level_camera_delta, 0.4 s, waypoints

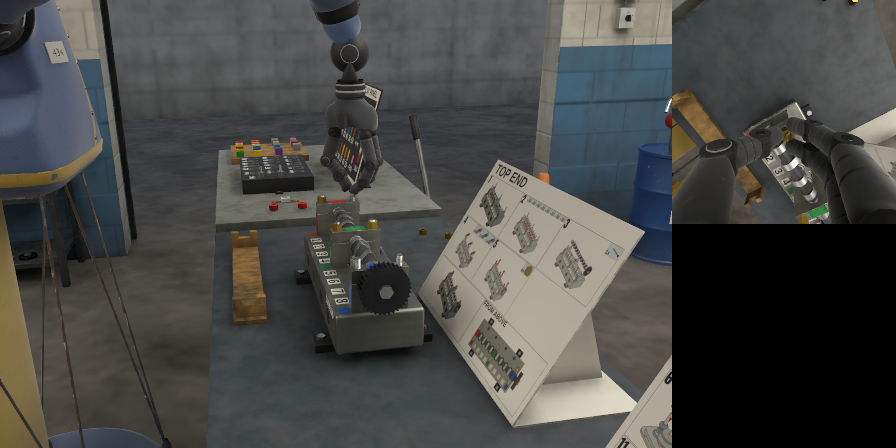R 28 319 1235, 1 100 1, 91 0 -41, 3, tips 0 -13 175, 15 12 177, -15 13 177. Base. Camera 513, -1 31 95, 100 2 0

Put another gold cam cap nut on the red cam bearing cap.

R500509500500500500497t500504499i500495498m500496499
